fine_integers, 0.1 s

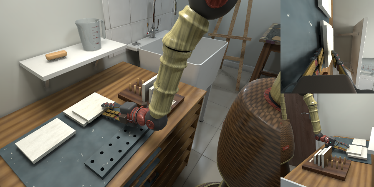R 616 314 792, 93 20 -29, 29 6 96, 30. Base. Camera 42 613 1310, 62 -55 -56, -67 -75 -1
61638,31397,79192,12951,16013,11843,3026,0,0,0

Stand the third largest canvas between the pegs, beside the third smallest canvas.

62241,31592,79807,12955,16013,11831,3026,1,1,1
